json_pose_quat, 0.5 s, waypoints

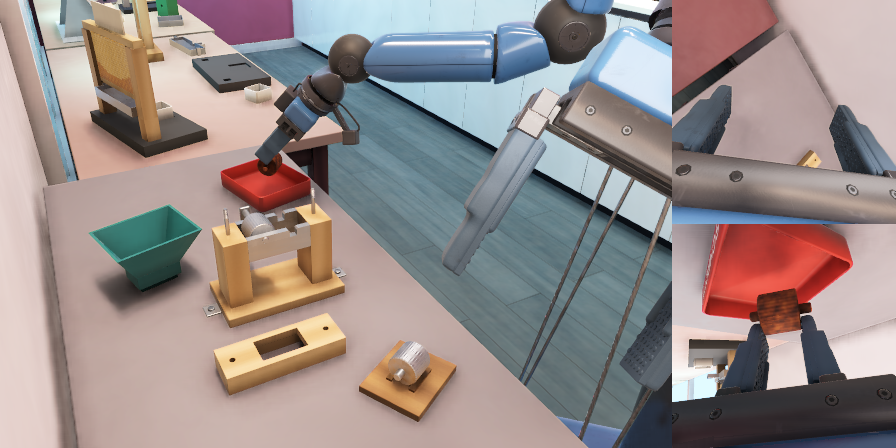R 525 -417 89, 60 -29 -74, 43 90 0, 33. L 473 339 321, 56 18 -81, 75 -53 40, 94. Base. Camera 631 536 504, -20 -84 -51, -97 24 -1
{"right": {"position": [0.525, -0.417, 0.089], "rotation": [0.348, 0.207, 0.911, -0.079], "gripper": 0.033}, "left": {"position": [0.473, 0.339, 0.321], "rotation": [0.068, 0.822, 0.479, 0.301], "gripper": 0.094}, "base": [0.000, 0.000, 0.000]}

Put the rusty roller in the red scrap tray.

{"right": {"position": [0.525, -0.416, 0.057], "rotation": [0.349, 0.206, 0.911, -0.079], "gripper": 0.000}}
